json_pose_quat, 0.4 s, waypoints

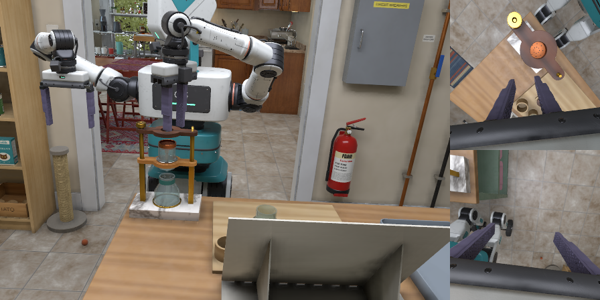R 280 -341 232, 0 0 -100, 0 -100 0, 128. L 454 33 305, -1 -2 -100, -86 51 0, 42. Base. Camera 1418 216 608, -93 -4 -36, -6 100 5
{"right": {"position": [0.280, -0.341, 0.232], "rotation": [0.000, -1.000, 0.001, 0.000], "gripper": 0.128}, "left": {"position": [0.454, 0.033, 0.305], "rotation": [0.007, 0.495, -0.869, 0.005], "gripper": 0.042}, "base": [0.000, 0.000, 0.000]}

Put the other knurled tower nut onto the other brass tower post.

{"right": {"position": [0.279, -0.341, 0.232]}, "left": {"position": [0.490, 0.136, 0.279], "rotation": [0.008, 0.645, -0.764, 0.003]}}
